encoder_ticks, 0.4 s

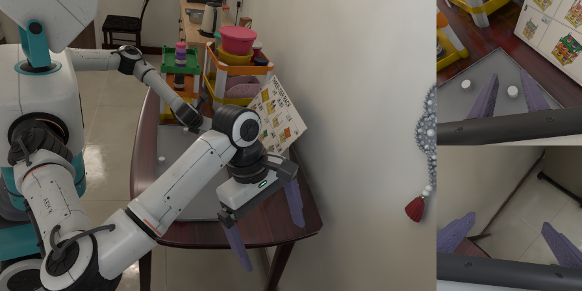R joints 121 85 -91 102 -102 105 -89, 427 -546 1110, 33 -26 -91, -94 -22 -27, 128. L joints 83 16 -105 81 -141 91 114, 631 179 871, 58 50 -64, 65 -76 0, 42. Torso joints 346. Base. Camera 94 -864 1626, 41 71 -58, 90 -42 12
3428,3013,1017,3211,890,3238,1036,128,2993,2226,856,2971,441,3089,3349,42,346,0,0,2048

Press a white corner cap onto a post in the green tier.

3428,3013,1017,3211,890,3238,1036,128,2974,2220,848,2953,428,3073,3356,42,346,0,0,2048
